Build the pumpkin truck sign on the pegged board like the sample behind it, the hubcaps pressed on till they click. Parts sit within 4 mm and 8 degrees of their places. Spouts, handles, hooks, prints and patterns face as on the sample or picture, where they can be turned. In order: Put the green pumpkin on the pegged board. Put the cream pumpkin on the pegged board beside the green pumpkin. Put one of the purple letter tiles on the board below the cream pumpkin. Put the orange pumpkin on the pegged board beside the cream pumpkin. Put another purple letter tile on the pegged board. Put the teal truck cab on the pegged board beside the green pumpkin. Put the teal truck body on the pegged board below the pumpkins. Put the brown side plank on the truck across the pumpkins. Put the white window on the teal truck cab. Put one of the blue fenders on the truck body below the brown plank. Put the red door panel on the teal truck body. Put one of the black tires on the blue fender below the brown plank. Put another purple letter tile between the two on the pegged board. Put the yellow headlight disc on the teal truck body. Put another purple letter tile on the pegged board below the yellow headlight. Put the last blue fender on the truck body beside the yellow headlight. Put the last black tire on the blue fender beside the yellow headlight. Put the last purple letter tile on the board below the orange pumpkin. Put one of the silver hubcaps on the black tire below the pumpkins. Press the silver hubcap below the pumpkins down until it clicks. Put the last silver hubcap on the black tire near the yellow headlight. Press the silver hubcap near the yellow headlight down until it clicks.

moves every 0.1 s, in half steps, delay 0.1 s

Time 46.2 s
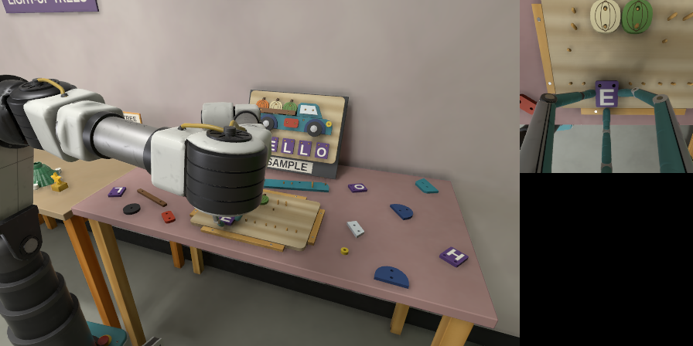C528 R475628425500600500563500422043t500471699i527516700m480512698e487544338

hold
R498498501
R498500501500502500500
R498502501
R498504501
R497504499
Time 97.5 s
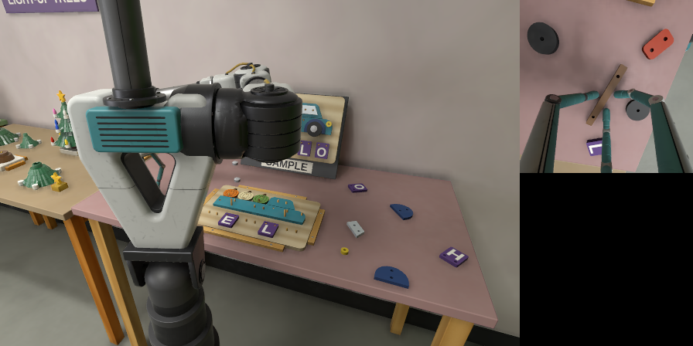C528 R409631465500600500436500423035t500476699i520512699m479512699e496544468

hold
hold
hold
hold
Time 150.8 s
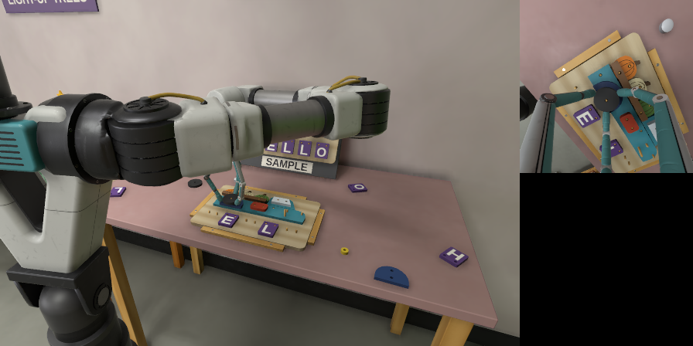C528 R478624446500600500599500514048t500470699i527515699m474515699e547541393

R497510499
hold
hold
hold
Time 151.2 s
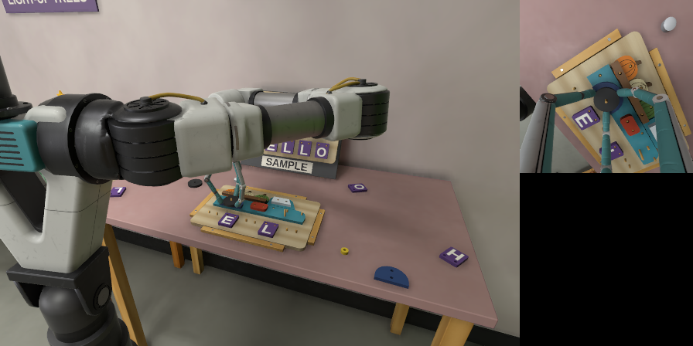C528 R478626446500600500599500514048t500470699i527515699m474515699e547541393

Rt500503499i495498499m505497498
Rt500501500i498499500m502499500
R499496498t500499500i501500500m499500500
Rt500499500i502501500m499501500
R499494498t500498500i502501500m499501500
R496492498t500498500i502501500m498501500
R495476499t500497500i503502500m496502500
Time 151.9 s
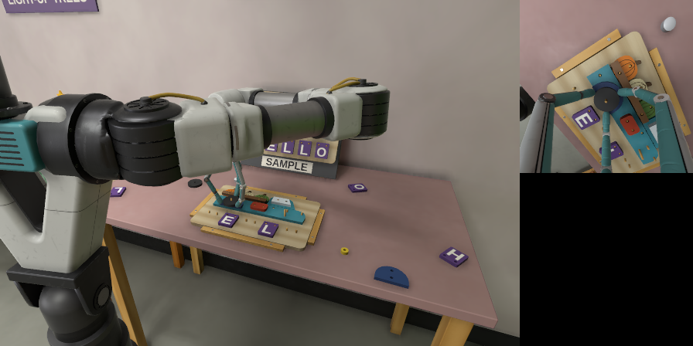C528 R478625446500600500599500514052t500467699i529516699m472516699e547541393

R489460502500498500500t500497500
R464446510500494500500
R434440519500490500500m499501500e470472558
R401452530500488500500
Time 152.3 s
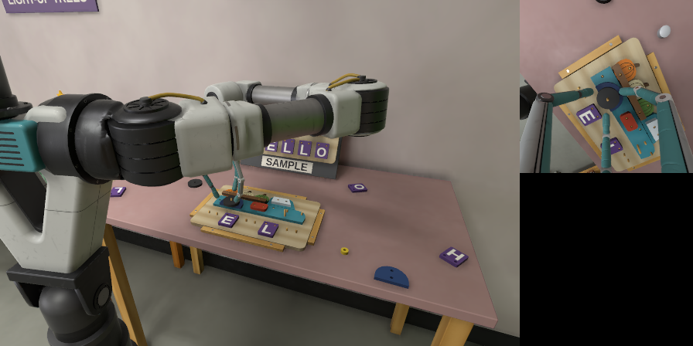C528 R475620447500600500599500516059t500464699i531518699m469518699e547540394

R380470538500486500500
R366484542500484500500
R362492542500484500500
R359496541500484500500e402496611
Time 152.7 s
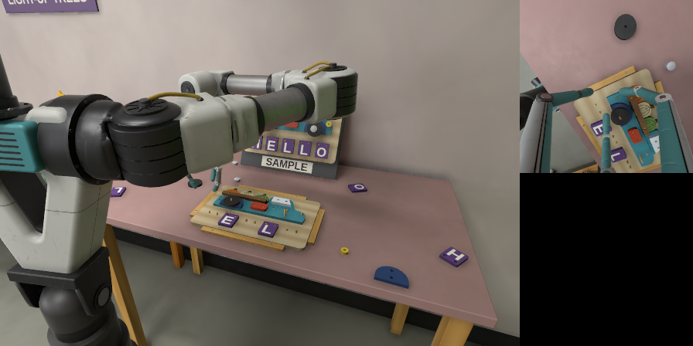C528 R457615453500600500597500524059t500464699i531518699m469518699e537537411

R359498541500484500500e395496604
R359498541502484499500e389496595
R360498543503484501500e386500586
R360498543503484501500e383502578
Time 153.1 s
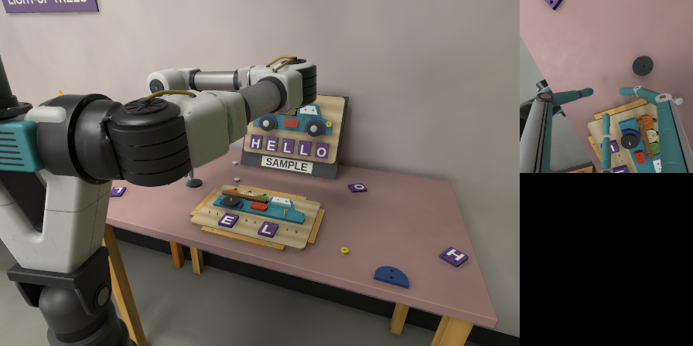C528 R434615460500600500595500532059t500464699i531518699m469518699e519536429

R360498543501484502500e383506569
R360498543501484502500e379508562
R360498543501484502500e372504555
R359498541503484501500e369504547
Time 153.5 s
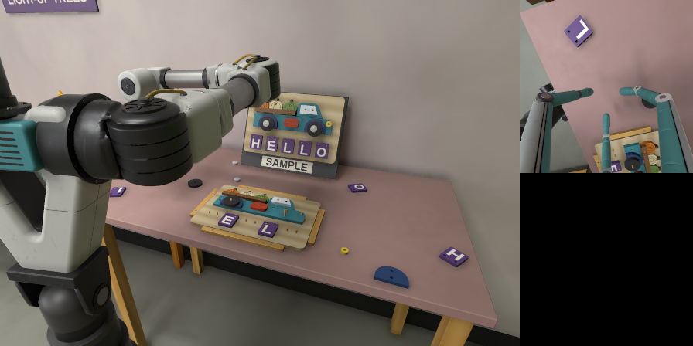C528 R412615468500600500591500541059t500464699i531518699m469518699e499536441

R361498540503486501500
R362504542501486502500
R368512541501486502500
R387532534501488502500
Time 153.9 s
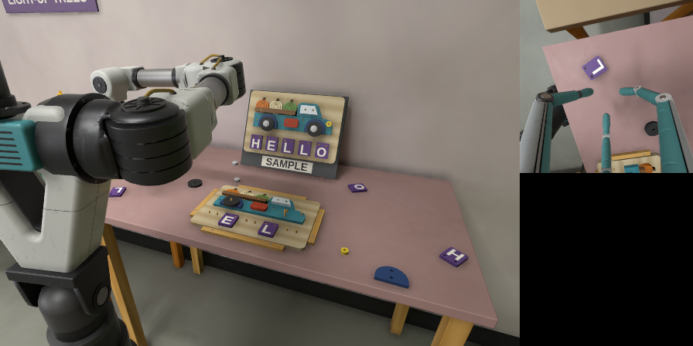C528 R390615475500600500588500548059t500464699i531518699m469518699e478537448

R412552525503490501500
R446556514
R474550507
R489534502
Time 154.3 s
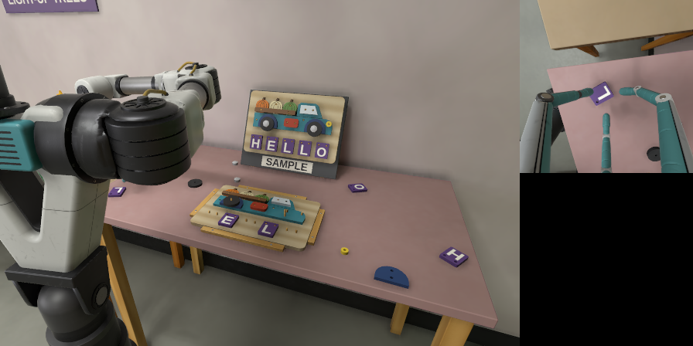C528 R377623479500600500585500552059t500464699i531518699m469518699e461541450

R497520499
R497510499
hold
hold
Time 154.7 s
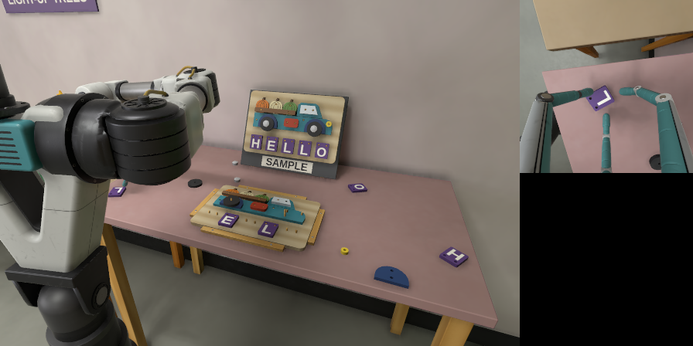C528 R376626479500600500585500553059t500464699i531518699m469518699e460544450

hold
hold
R500510496
R499522494499498498500
R499530494
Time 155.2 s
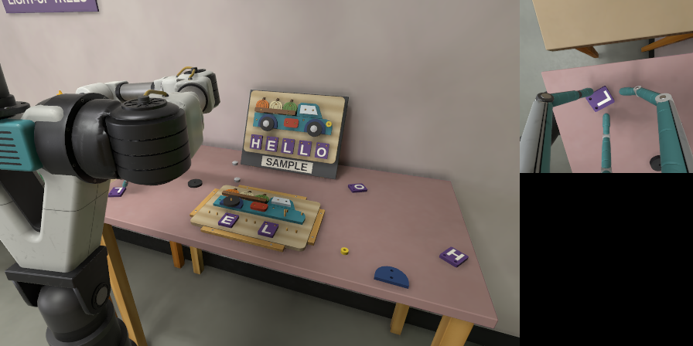C528 R376627479500600501585500553059t500464699i531518699m469518699e460544450

R498530497
R499524498500500500500
R499516498
R499510498
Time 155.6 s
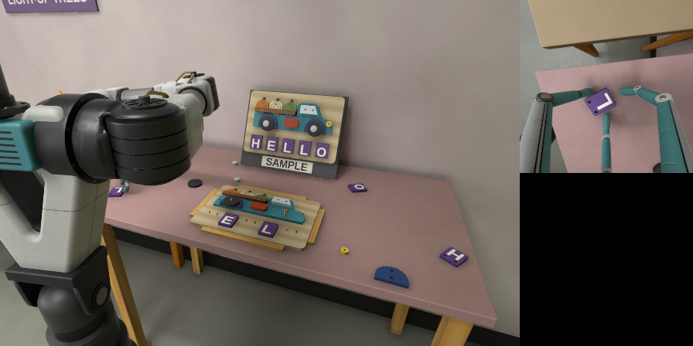C528 R376632479500600500585500553059t500464699i531518699m469518699e460546450

hold
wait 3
Rt500502500i498499500m502499500
Rt500508500i493496500m507496500
Rt500502500i499500500m501500500
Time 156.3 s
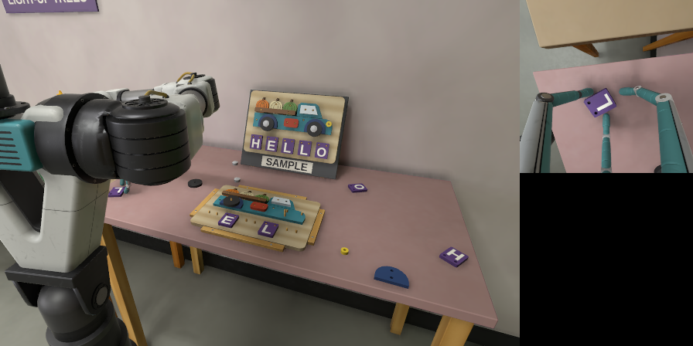C528 R376633479500600500585500553059t500465699i531518699m469518699e460547450

Rt500504499i494497499m506497499
Ri495497499m506496499
hold
Rt500504500i497498500
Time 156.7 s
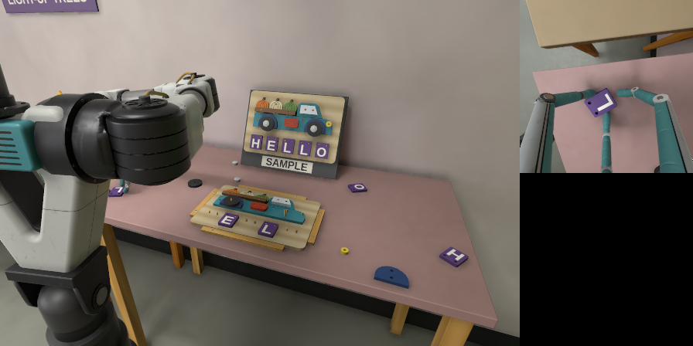C528 R376633479500600500585500553048t500469699i525514698m473516699e460547450

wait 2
Ri499500500
hold
R499496498
R499480498500502500500
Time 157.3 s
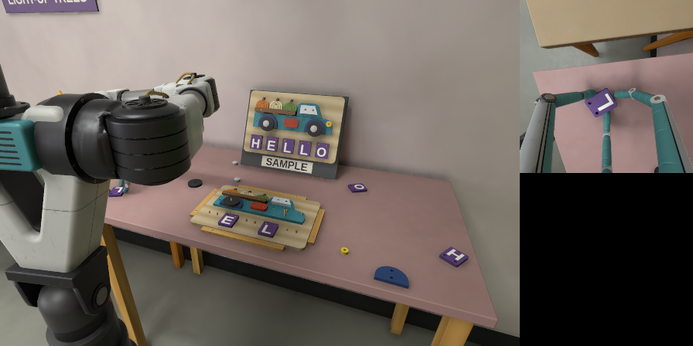C528 R376633479500600500585500553044t500470699i521512698m474516699e460547450

R499460498500506500500m504495499
R504436495500524500500
R511422491500544500500
R529420482500562500500
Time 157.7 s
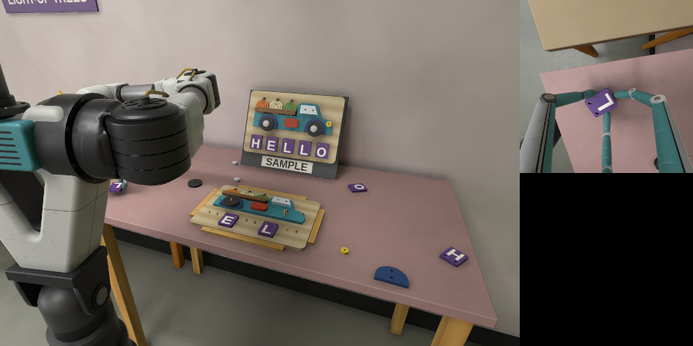C528 R377627478500600500588500547044t500470699i521512698m474516699e460545450

R546428472500572500500
R566448462500576500500
R578466455500578500500
R586482453499578498500
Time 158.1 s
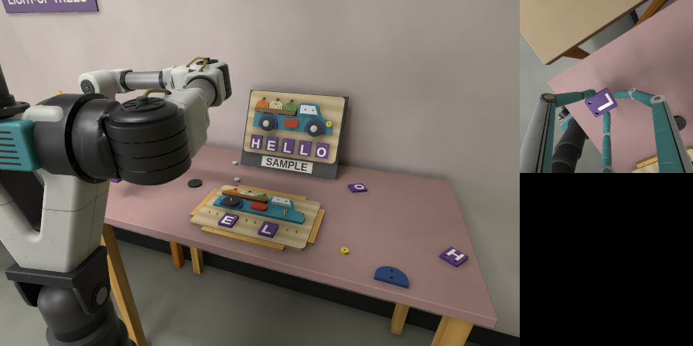C528 R385616474499600500599501510044t500470699i521512698m474516699e469538450

R588492451499580498500
R589496450499578498500
R589498450499578498500
R589498450499578498500t500504499m503494499
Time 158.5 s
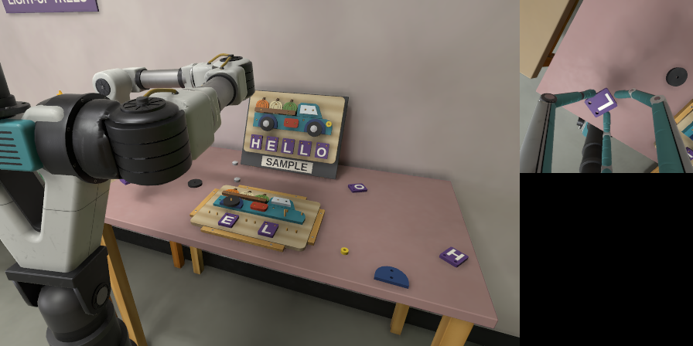C528 R399615467500600501594501467044t500470699i521513698m474516699e484536447

R588498451499580498500e593490464
R588498451499580498500e591490461
R586498450499578498500e591492457
R588500449497578499500e592496451
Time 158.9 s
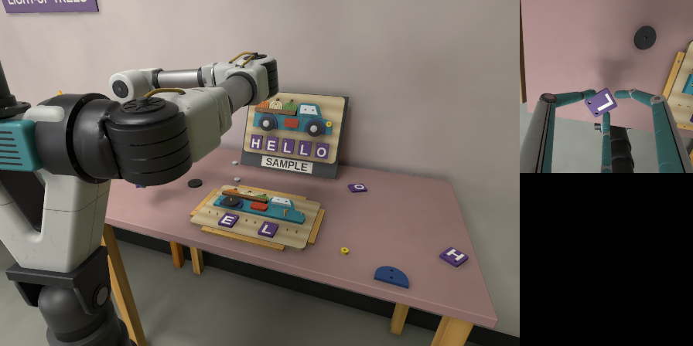C528 R414615459500600501572501430044t500470699i521513698m473516699e498535442

R589500450498578501500
R589498450500578500500
R589498450499578498500
R586498450499578498500
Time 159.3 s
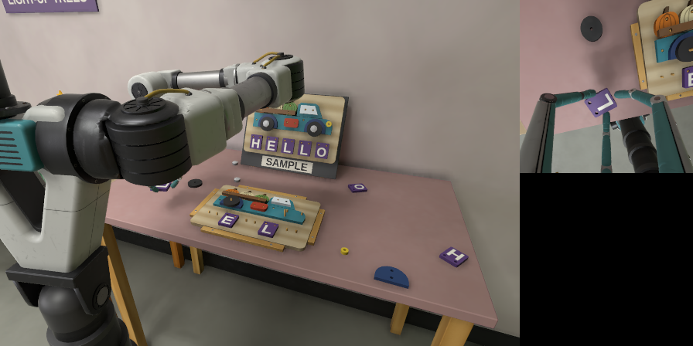C528 R428615452499600501536501407044t500470699i521513698m473516699e513534433

R586498450499578498500
R586498450499578498500
R589498450499578498500
R589498450499580498500e580502409
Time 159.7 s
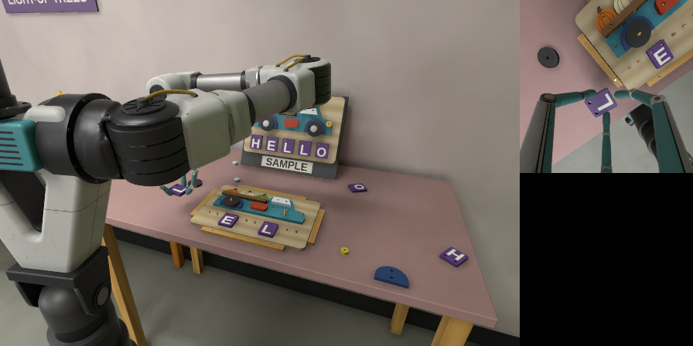C528 R443615444500600501493501400044t500470699i521513698m473516699e527534423

R589498450499580498500e578498401
R586498450500578500500
R586498450500578500500
R586498450499578498500
